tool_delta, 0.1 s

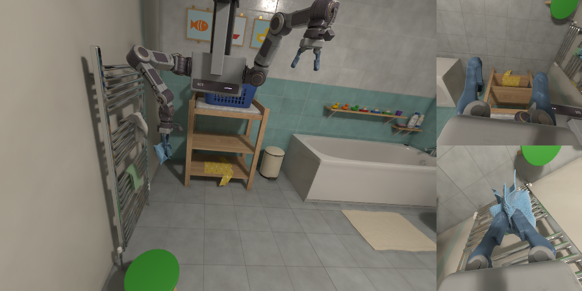R -233 435 910, -2 100 -8, -17 -9 -98, 2. L 335 -20 778, 0 100 0, -99 0 11, 72. Base. Camera 1303, 5 41 91, 99 -12 0

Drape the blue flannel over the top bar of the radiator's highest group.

R505549454497500500498 L500500500 B500500500
